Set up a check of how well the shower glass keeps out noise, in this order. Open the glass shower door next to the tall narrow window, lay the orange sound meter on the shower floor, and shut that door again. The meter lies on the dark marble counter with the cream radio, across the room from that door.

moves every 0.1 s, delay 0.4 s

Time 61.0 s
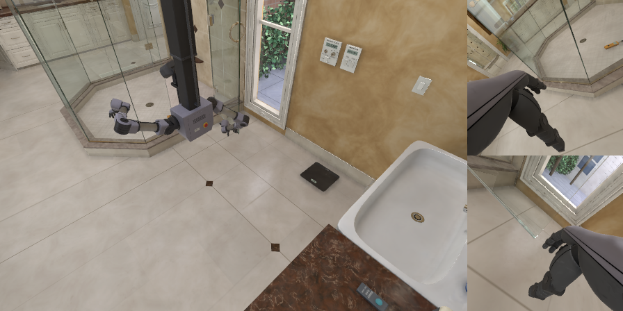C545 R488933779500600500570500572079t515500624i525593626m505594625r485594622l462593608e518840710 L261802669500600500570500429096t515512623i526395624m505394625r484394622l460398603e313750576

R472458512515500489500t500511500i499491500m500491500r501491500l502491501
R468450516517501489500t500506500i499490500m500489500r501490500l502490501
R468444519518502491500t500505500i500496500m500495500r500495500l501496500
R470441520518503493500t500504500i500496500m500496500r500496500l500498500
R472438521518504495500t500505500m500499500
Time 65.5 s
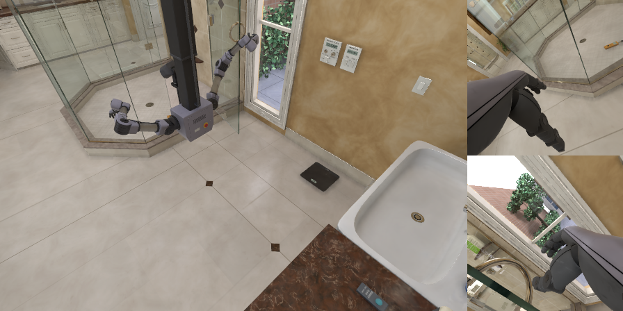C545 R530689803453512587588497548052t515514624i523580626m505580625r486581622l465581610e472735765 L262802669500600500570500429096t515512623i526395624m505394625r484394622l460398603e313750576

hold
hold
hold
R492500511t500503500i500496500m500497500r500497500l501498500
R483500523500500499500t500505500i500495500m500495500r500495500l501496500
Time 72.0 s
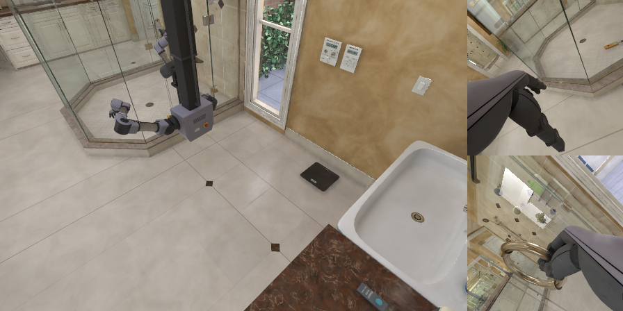C545 R338687835432501573573497568000t515545622i521551626m505546623r489546621l470558611e383756751 L262802669500600500570500429096t515512623i526395624m505394625r484394622l460398603e313750576

Rl505487496
Rt502521490i499482492m500494497r500498499l504492498
R497500498t501507497i499494498m500498499r500499500l501497499
R497500499t500499500i500500499m500501500r500501500l500501500
Ri500500499
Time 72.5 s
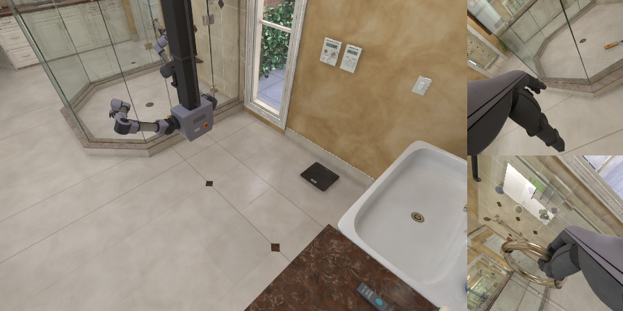C545 R336687837431501572572497569000t515545622i521551626m505545623r489546621l470559611e385752751 L262802670500600500570500429096t515512623i526395624m505394625r484394622l460398603e313750576

Rt499499500m500501499r500500499
Rt499498500i500499500m500501500r500500499l500499500
Rt499496501i500501500m500503500r500501499l500501500
R499501500t499490501i501507500m500509501r500505500l500499498
Rt499485502i501510499m500512501r499515500l499506499
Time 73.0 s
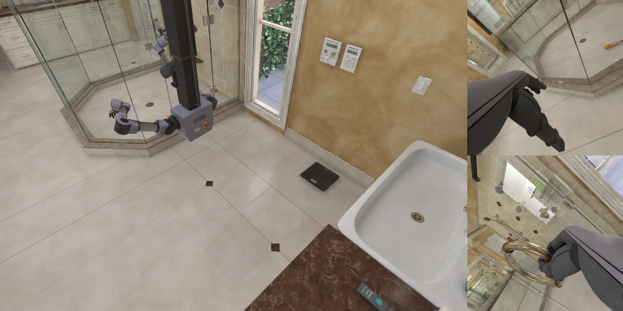C545 R335686837430501572572498570000t516544622i521553626m505546624r489548622l469562611e385752750 L262802669500600500570500429096t515512623i526395624m505394625r484394622l460398603e313750576

Rt499482502i501513499m500514501r498520499l499505498
R501501500t500484502i501512500m500514501r498518499l498509498
R507500495t500485501i501511500m500515501r499511500l498509499
R512500489t500487500i501511500m500515500r499510501l498509500
R519500482t500487500i501511500m500514500r499510501l498508501
R524501476t500488500i501511500m500513500r499511500l498509500
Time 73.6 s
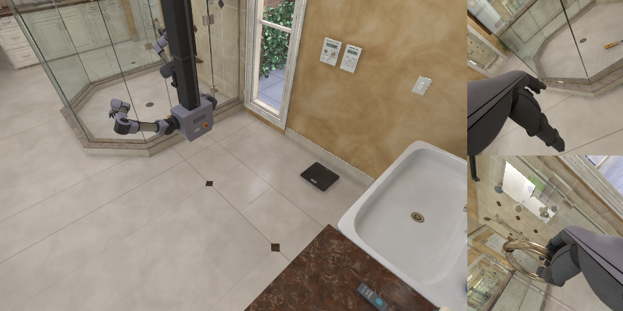C545 R335686837430500571571499570015t515531623i522563625m505558625r488562622l468568610e384752750 L261802669500600500570500429096t515512623i526395624m505394625r484394622l460398603e313750576

R531500470t500488500i501511500m500512500r499511500l498507501
R536500466i501508500m500509500r499509500
R537500465t500496500
R534500466i500502500r500502500l499503499
R529500472t500501500
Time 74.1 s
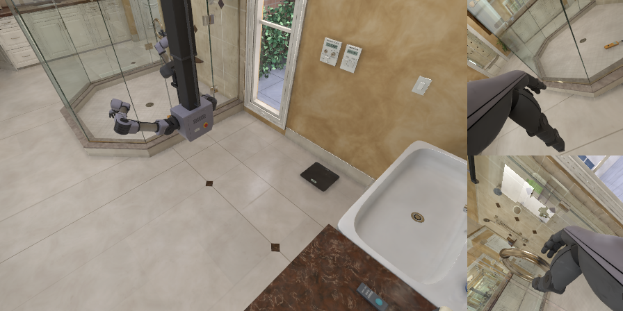C545 R342687829430500571571500570055t515510624i524581625m505580625r486581622l465582610e380761752 L261802669500600500570500429096t515512623i526395624m505394625r484394622l460398603e313750576

R522500479
R512499488
Rt500501500
hold
R500500501
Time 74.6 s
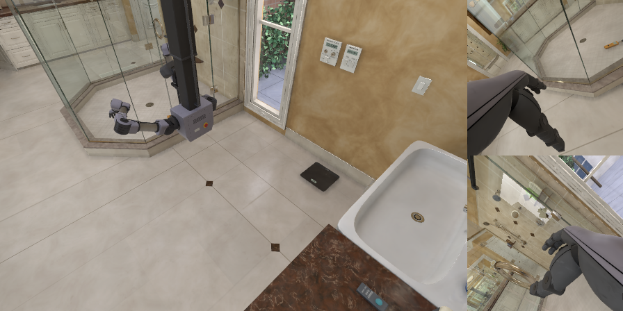C545 R360687811430500571571500570071t515503624i524589625m505589625r485589622l464587610e376768750 L261802669500600500570500429096t515512623i526395624m505394625r484394622l460398603e313750576

hold
hold
hold
hold
hold
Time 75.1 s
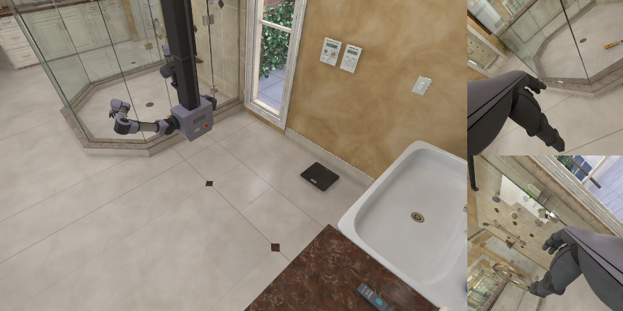C545 R363687808430500571571500570070t515504624i524589625m505589625r485589622l463588610e376768750 L261802669500600500570500429096t515512623i526395624m505394625r484394622l460398603e313750576

hold
hold
hold
hold
hold
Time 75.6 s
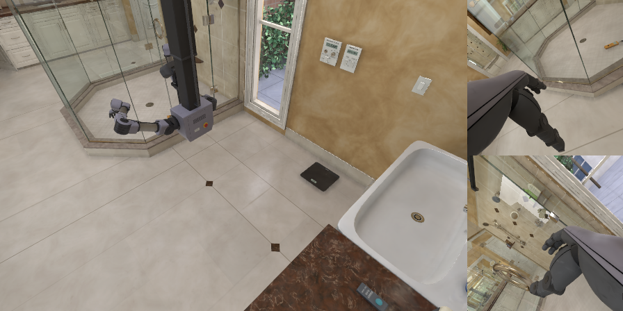C545 R363687808430500571571500570070t515504624i524589625m505589625r485589622l463588610e376768750 L261802669500600500570500429096t515512623i526395624m505394625r484394622l460398603e313750576

done
